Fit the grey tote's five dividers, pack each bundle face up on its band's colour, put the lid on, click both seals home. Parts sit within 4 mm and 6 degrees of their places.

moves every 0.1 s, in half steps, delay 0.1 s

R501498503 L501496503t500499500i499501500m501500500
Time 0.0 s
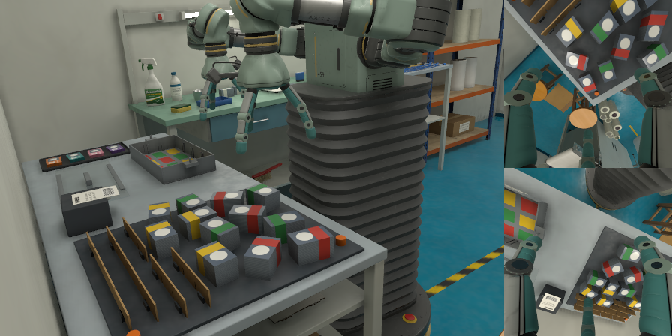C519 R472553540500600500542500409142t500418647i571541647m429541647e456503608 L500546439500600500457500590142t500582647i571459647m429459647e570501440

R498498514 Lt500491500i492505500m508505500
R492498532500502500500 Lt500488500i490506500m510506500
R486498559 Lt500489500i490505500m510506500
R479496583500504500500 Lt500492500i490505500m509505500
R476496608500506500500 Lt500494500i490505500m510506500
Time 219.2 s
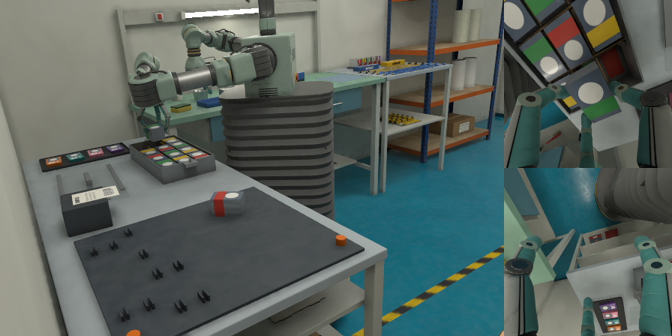C519 R431564718500600499474499403142t500418647i571541647m429541647e463516779 L398585639500600500416500446059t500543646i529480645m472480645e412539571

hold
hold
L503496499
hold
hold
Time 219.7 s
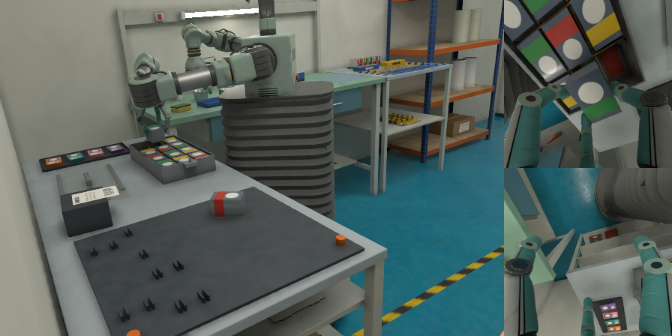C519 R431564717500600499474499403142t500418647i571541647m429541647e463516779 L398586639500600500415500447059t500543646i529481645m472481645e412540572

L503496497
L504496495
Lm502507499
hold
hold
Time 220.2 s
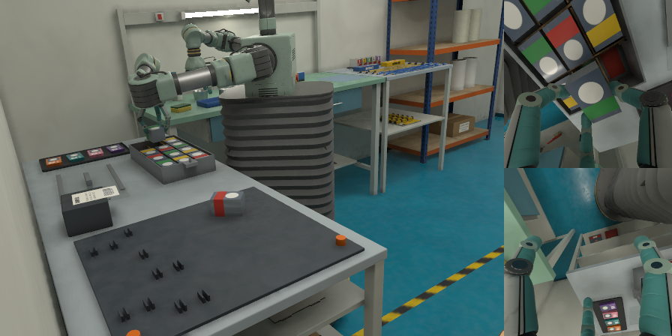C519 R431564717500600499474499403142t500418647i571541647m429541647e463516779 L398586639500600500415500447059t500543646i529481645m472481645e412540571

hold
L502502501499500502500
L502508501498500504500
L502520501
L502528501
L503534499
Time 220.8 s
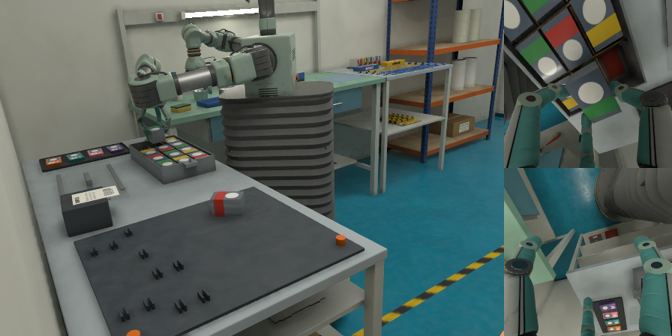C519 R431564717500600499474499403142t500418647i571541647m429541647e463516779 L398587639499600499415499447059t500543646i529481645m472481645e412540571

L503536499
L503534499
L503532499t500492499i498505500m501505500
L503524499t500497500i500502500m500502500
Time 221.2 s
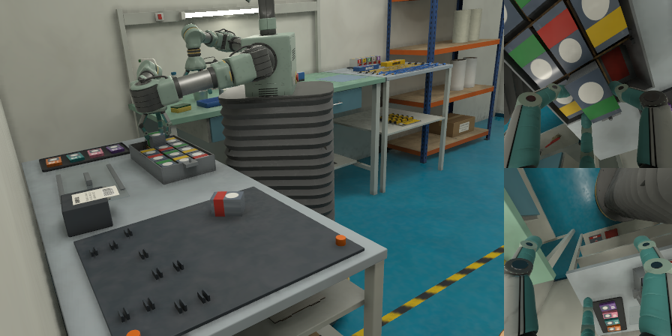C519 R431564717500600499474499403142t500418647i571541647m429541647e463516779 L398593639499600499415498447059t500543646i529481645m472481645e413544571

L504516500t500501500i501500500m499500500
Lt500502500i502499500m498499500
Lt500503500i503498500m497498500
Lt500504500i507497500m493497500
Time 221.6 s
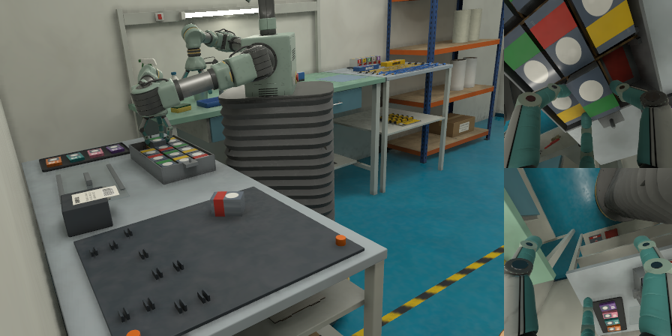C519 R431564717500600499474499403142t500418647i571541647m429541647e463516779 L398597639499600499415498447062t500545647i530480645m471480646e413546571

Lt500501500i507497501m492497501
Lt500499500i507498501m493498501
hold
L501494498m497500500
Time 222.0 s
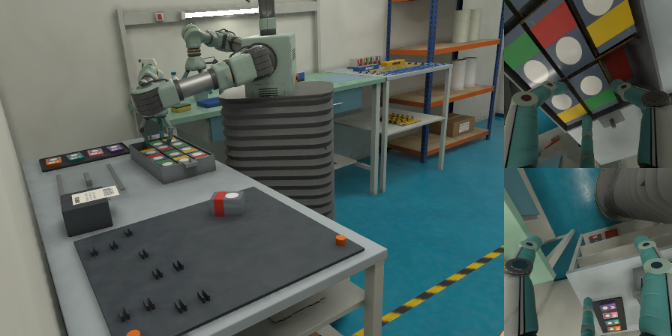C519 R431564717500600499474499403142t500418647i571541647m429541647e463516779 L398597639499600499415498447074t500547647i537477646m463477646e413546571

L503480493
L504464482502496501500i501500500
L510454454502494501500
L516454422500490500500i501500500
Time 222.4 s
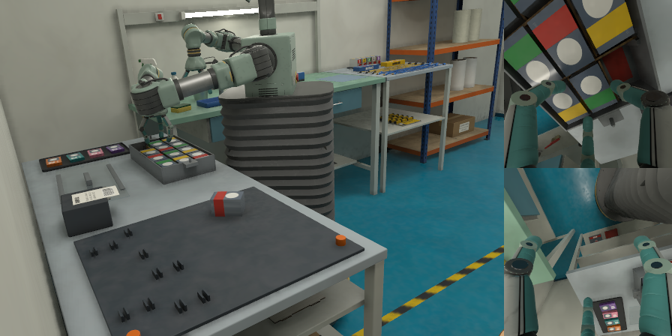C519 R431564717500600499474499403142t500418647i571541647m429541647e463516779 L398595638499600499415498447076t500546647i539477646m460477647e413545571

L525466388500486500500
L531478367500482500500
L537490354500480500500
L540494351501478498500t500501500i501499500m499499500
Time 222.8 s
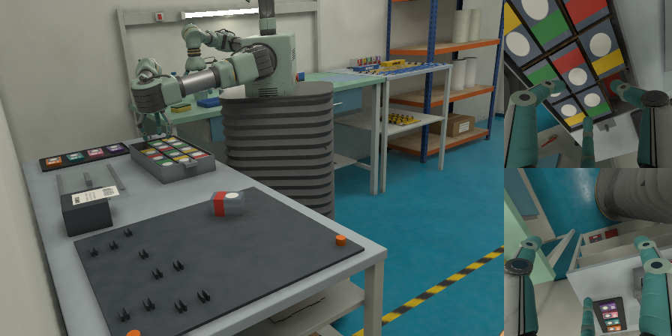C519 R431564717500600499474499403142t500418647i571541647m429541647e463516779 L400589624498600499419498441076t500546647i540477646m460477647e418542557

L545498351501476498500
L548498353500476500500
L554498355498474499500i501500500
L558496357498474499500t500501500m499500500
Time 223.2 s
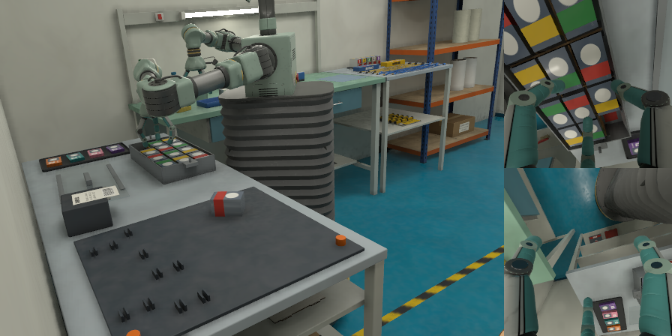C519 R431564717500600499474499403142t500418647i571541647m429541647e463516779 L406589602499600500427499432078t500547647i540476646m459476647e433541537

L561496359498472499500
L563496359500472500500
L568498362500472500500
L570498363500472500500i501499500
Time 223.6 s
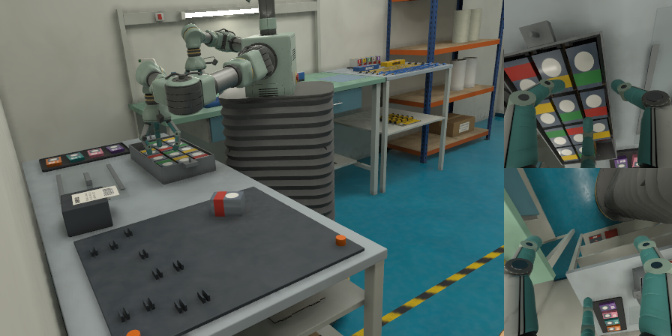C519 R431564717500600500474499403142t500418647i571541647m429541647e463517779 L414589579499600499437499422079t500548647i541476646m459476646e453537521

L576498365501472498500
L578496366500470500500
L580496370500470500500
L584496371498472499500t500501500i501500500m499499500
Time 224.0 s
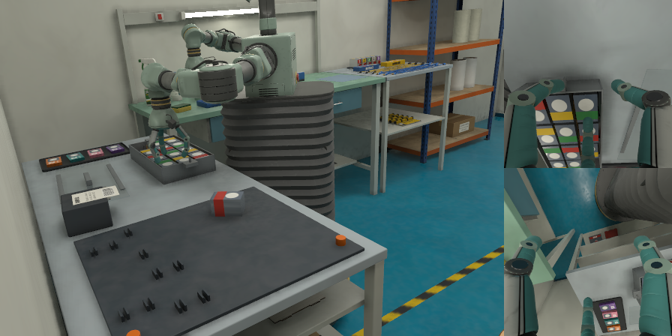C519 R431564717500600500474500403142t500418647i571541647m429541647e463517779 L425589558499600500449500414080t500548647i542476646m459476646e477529510

L589496374498472499500
L593496376498472499500e640442508
L596496379500472500500e634452516
L597496382500474500500
